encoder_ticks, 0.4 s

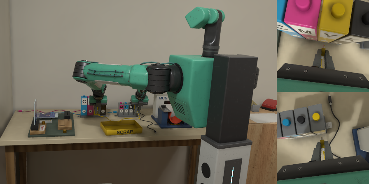R joints 92 -1 -121 66 -103 58 -93, 727 51 55, 41 -7 -91, -17 -99 0, 10. L joints 88 41 -112 74 83 -44 30, 773 318 54, 41 -9 -91, -18 -98 1, 10. Torso joints 647. Base. Camera -1085 852 637, 89 -39 -22, -39 -92 6
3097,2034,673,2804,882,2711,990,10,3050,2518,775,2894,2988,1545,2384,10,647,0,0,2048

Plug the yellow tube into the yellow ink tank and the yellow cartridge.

3090,2030,676,2777,889,2708,966,0,3044,2500,782,2861,3000,1538,2364,0,647,0,0,2048
